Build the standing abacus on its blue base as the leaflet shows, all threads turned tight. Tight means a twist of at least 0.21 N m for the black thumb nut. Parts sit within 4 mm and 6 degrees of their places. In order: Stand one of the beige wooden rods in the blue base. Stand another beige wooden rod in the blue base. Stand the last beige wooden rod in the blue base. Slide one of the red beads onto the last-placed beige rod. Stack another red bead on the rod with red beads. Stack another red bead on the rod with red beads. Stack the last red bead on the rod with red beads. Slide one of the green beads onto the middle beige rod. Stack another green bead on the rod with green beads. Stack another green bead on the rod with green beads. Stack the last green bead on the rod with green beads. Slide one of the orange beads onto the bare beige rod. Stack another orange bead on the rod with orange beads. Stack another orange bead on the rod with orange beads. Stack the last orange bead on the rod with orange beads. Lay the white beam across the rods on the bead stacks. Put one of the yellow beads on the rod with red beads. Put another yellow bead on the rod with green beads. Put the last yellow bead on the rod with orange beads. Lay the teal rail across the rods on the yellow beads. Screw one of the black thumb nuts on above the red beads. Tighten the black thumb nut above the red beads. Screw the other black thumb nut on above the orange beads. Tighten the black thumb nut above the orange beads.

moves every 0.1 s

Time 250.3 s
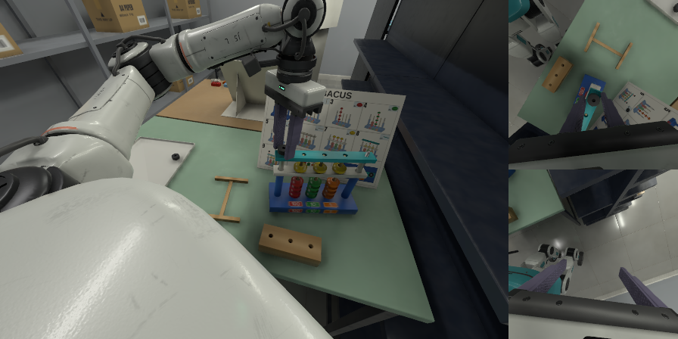C544 R591554199500600500570500428128e595522133 L517574341500600500452500588037e445529345 E546544

L500500500500443500500
L500500501500442500500e499494499
L500500500500442500500
L499500500500442500500
L500500500499442500500
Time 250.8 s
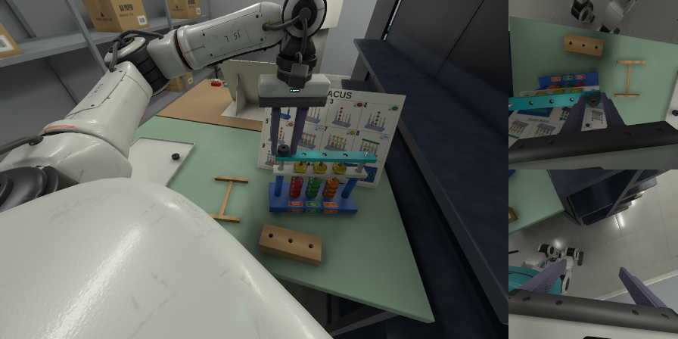C544 R591554199500600500570500428128e595521133 L517574341500600500401500486037e445527345 E546544

L500500500499442500500
L500500500500442500500e498494499
L500500500501442500500
L500500500500442500500
L500500500500442500500
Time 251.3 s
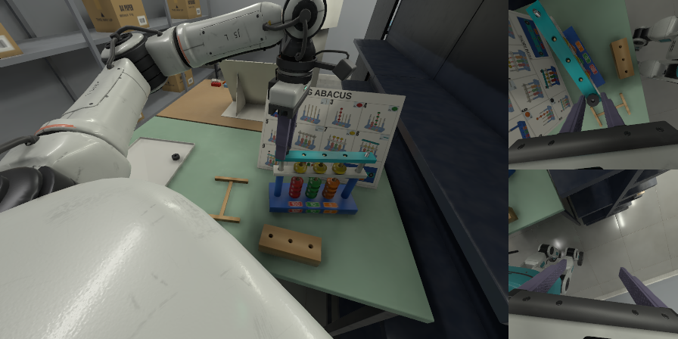C544 R591554199500600500570500428128e595522133 L517574341500600499468499405037e445525345 E546544

L500500500500442500500
L500500500500442500500e498495499
L500500500500442500500
L500500500500442500500
L500500500500442500500
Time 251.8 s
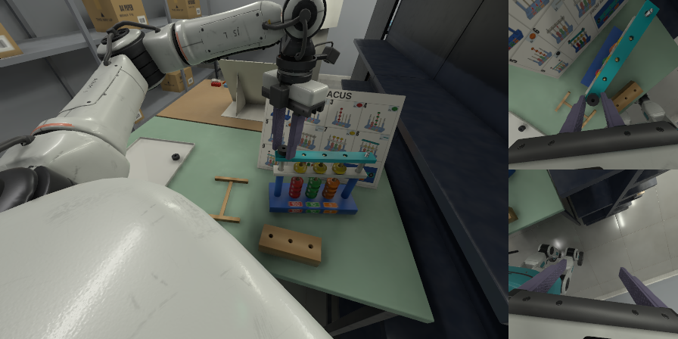C544 R591555199500600500570500428128e595522133 L517574341500600499570500429037e444524344 E546544

L500500500500442500500
L500500500500442500500e500495499
L500500500500442500500
L500500500500442500500
L500500500500442501500e500495499
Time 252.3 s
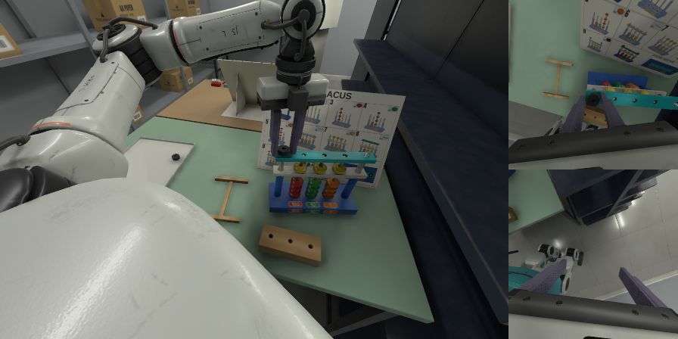C544 R591555199500600500570500428128e595522133 L517574341500600499598500520037e443522344 E546544

L500500500500442501500
L500500500500446500463
L500500500500467500500
L500500500500489500500
hold
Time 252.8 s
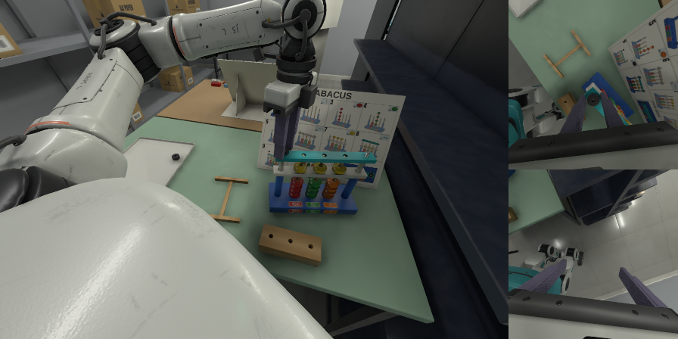C544 R591555199500600500570500428128e595522133 L517574341500600500559500581027e443521343 E546544

hold
hold
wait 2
L500500500500524500500
L500500500500549500500e500501500
L500500500500558500500
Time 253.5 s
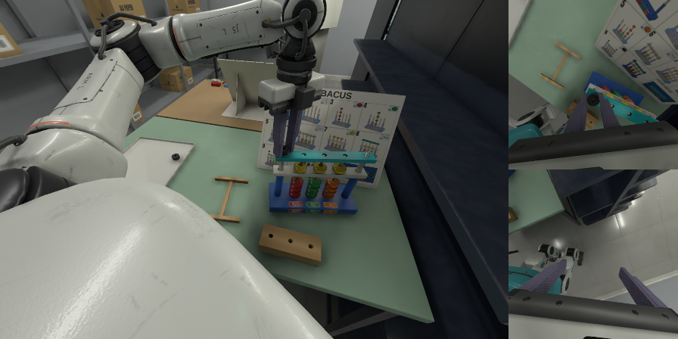C544 R591554199500600500570500428128e595522133 L517574341500600500589500545027e443521344 E546544

L500500500500558500500
L500500500500558500500
L500500500500558500500
L500500500500558500500e500500500
L500500500500558500500
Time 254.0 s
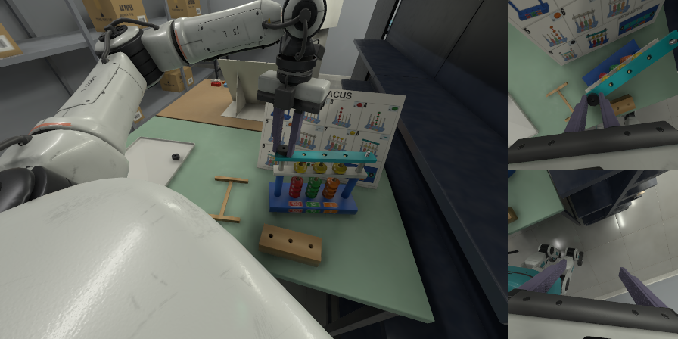C544 R591554199500600500570500428128e595522133 L517574341500600500586500450027e444523344 E546544

L500500500500558500500
L500500500500558500500
L500500500500558500500
L500500500500558500500
L500500499500558500500e500500500
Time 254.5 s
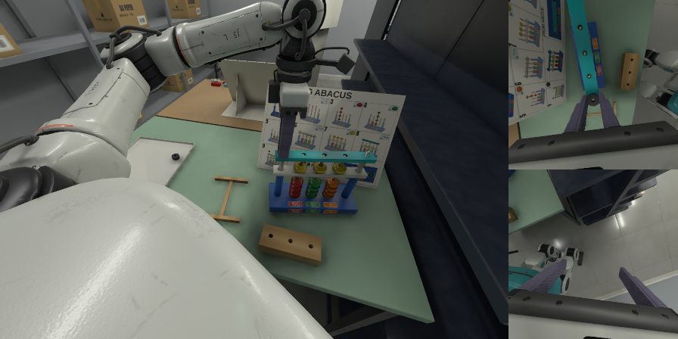C544 R591554199500600500570500428128e595522133 L517574341500600500483500401027e444525344 E546544

L500500499500558500500
L500500499500558500500
L500500499500558500500
L500500499500559500500
L500500499500559500500
